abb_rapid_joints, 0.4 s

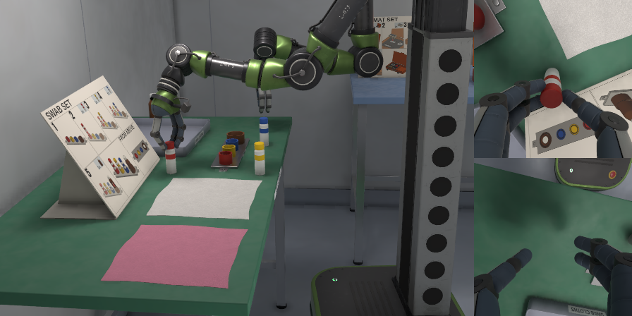R joints -12 -10 120 -42 -106 -102, 394 -229 89, 0 0 -100, -18 98 0, 53, tips 0 -36 145, 12 35 146, -12 35 146. L joints -11 27 73 -35 -81 -117, 663 169 90, 0 0 -100, 62 78 0, 19, tips 0 18 145, 12 -18 147, -12 -18 147. Torso joints 666. Base. Camera 408 1756 595, 4 -94 -33, -100 -3 -4
T_ROB_R: MoveAbsJ [-11.6,-10.3,120.1,-41.9,-105.6,-101.9], vmax, fine, tool0;
T_ROB_R: g_MoveTo 53.2;
T_ROB_R: Set_thumb [0.0,-35.5,145.2];
T_ROB_R: Set_index [11.5,34.8,146.3];
T_ROB_R: Set_middle [-11.5,34.8,146.3];
T_ROB_L: MoveAbsJ [-11.3,26.9,73.3,-35.3,-81.1,-117.4], vmax, fine, tool0;
T_ROB_L: g_MoveTo 18.7;
T_ROB_L: Set_thumb [0.0,18.1,145.4];
T_ROB_L: Set_index [11.5,-17.7,146.8];
T_ROB_L: Set_middle [-11.5,-17.7,146.8];
Set_torso [665.9];
Set_base [0.0,0.0,0.0];

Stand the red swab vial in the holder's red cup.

T_ROB_R: MoveAbsJ [-11.6,-10.4,120.3,-41.9,-105.6,-101.9], vmax, fine, tool0;
T_ROB_R: g_MoveTo 53.8;
T_ROB_R: Set_thumb [0.0,-35.8,145.2];
T_ROB_R: Set_index [11.5,35.2,146.4];
T_ROB_R: Set_middle [-11.5,35.2,146.4];
T_ROB_L: MoveAbsJ [-14.2,20.1,91.9,-32.4,-87.5,-129.8], vmax, fine, tool0;
T_ROB_L: g_MoveTo 2.9;
T_ROB_L: Set_thumb [0.0,5.7,140.2];
T_ROB_L: Set_index [11.5,-6.7,142.7];
T_ROB_L: Set_middle [-11.5,-7.2,142.9];
Set_base [0.0,0.1,0.0];
